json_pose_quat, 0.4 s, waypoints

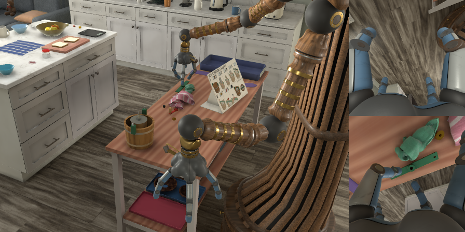R 513 -757 716, 0 1 -100, 100 -10 0, 44, tips 0 -32 178, 146 0 157, 0 32 179, -146 0 158. L 542 512 821, 0 0 -100, 0 -100 0, 195, tips 0 110 179, 110 0 179, 0 -110 179, -110 0 179. Base. Camera 615 1502 1714, -2 -87 -50, -100 1 2
{"right": {"position": [0.513, -0.757, 0.716], "rotation": [0.004, -0.741, -0.671, -0.002], "gripper": 0.044, "thumb": [0.000, -0.032, 0.178], "index": [0.146, 0.000, 0.157], "middle": [0.000, 0.032, 0.179], "ring": [-0.146, 0.000, 0.158]}, "left": {"position": [0.542, 0.512, 0.821], "rotation": [0.000, -1.000, 0.000, 0.001], "gripper": 0.195, "thumb": [0.000, 0.110, 0.179], "index": [0.110, 0.000, 0.179], "middle": [0.000, -0.110, 0.179], "ring": [-0.110, 0.000, 0.179]}, "base": [0.000, 0.000, 0.000]}

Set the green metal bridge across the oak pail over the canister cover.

{"right": {"position": [0.511, -0.758, 0.710], "rotation": [0.000, -0.741, -0.671, 0.000], "gripper": 0.045, "index": [0.145, 0.000, 0.158], "ring": [-0.147, 0.000, 0.157]}}
